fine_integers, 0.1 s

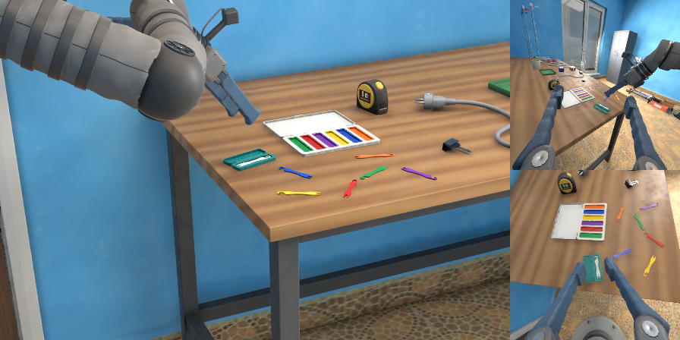R 619 -101 112, 62 4 -79, 6 -100 0, 40. L 531 142 216, 64 -76 -7, -77 -64 -5, 124. Camera -122 -1354 618, 48 78 -39, 85 -53 -3
61917,-10093,11234,-29485,-884,-10202,3957,53130,14179,21619,17639,-8788,16869,12400

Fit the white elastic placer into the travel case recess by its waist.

done
